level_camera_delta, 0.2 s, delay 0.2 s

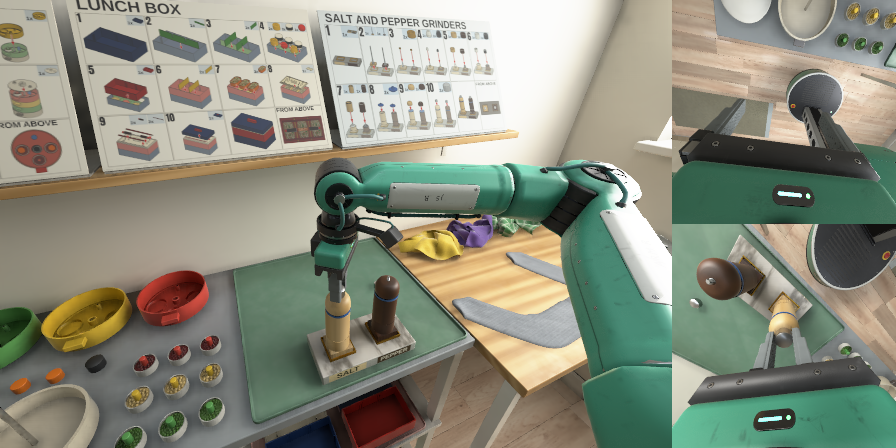R 5 370 391, 1 100 -1, -29 0 -96, 24. L -459 232 28, 0 100 0, 93 0 37, 110. Base. Head -22 30. Camera 567, 0 50 86, 100 0 0

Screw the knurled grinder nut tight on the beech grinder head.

R500501499501606500476 L500500500500500500500 B500500500 E500500
